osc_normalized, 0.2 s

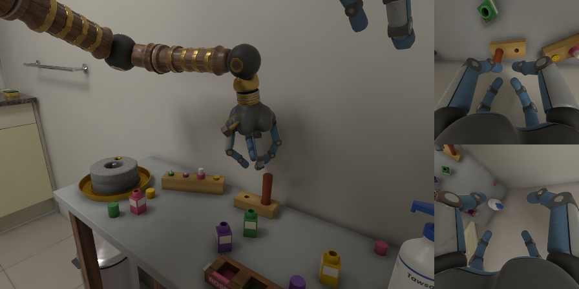R 643 -269 521, 50 -2 -87, 18 -98 13, 120, tips 0 -70 179, 70 0 179, 0 70 179, -70 0 179. L 698 77 165, 20 -1 -98, -87 46 -18, 36, tips 0 30 177, 26 0 176, 0 -26 176, -26 0 176. Camera 213 -441 469, 53 78 -34, 83 -56 1

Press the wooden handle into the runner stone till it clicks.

[0.002, -0.003, -0.002, 0.000, 0.000, 0.000, -0.22, 0.000, 0.000, 0.000, 0.000, 0.000, 0.000, 0.000, 0.000, 0.000, 0.000, 0.000, 0.000, 0.098, -0.138, -0.017, 0.044, 0.116, 0.002, 0.51, 0.000, 0.000, 0.000, 0.000, 0.000, 0.000, 0.000, 0.000, 0.000, 0.000, 0.000, 0.000]
